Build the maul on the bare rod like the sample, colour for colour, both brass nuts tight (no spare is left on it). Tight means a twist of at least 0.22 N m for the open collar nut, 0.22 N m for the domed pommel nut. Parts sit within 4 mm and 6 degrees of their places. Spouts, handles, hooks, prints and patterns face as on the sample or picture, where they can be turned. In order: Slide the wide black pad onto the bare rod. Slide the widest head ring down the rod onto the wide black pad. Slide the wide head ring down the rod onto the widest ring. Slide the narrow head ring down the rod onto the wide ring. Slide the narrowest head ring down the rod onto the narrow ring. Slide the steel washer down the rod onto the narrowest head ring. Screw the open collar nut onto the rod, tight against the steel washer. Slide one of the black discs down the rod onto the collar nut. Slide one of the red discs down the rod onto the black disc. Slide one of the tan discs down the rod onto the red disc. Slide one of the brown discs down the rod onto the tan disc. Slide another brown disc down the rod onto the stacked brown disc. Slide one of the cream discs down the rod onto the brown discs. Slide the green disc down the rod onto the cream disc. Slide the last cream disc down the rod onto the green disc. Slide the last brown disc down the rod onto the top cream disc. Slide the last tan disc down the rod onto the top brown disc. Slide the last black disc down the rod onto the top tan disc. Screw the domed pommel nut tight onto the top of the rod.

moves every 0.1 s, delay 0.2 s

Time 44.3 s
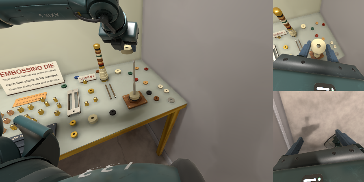C542 R581740181497598480417487445110e579613206 L494541361513570570598501481050e411506315 E521542

L504515499
L501513500
L500508500
hold
hold
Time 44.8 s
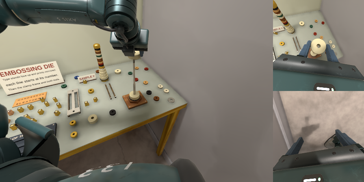C542 R581740181497598480417487445110e579613206 L500546359511570571599501484050e418506318 E521542

hold
L499501500
L499502500
L499506499
L500511499
L500519500
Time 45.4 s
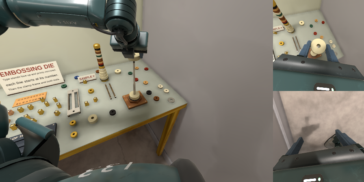C542 R581740181497598480417487445110e579613206 L499547359511570571599501484050e417506319 E521542

L500528501e501508505
L500538500e502512507
L500546499e504517509
L500550500e505519510
L500550500
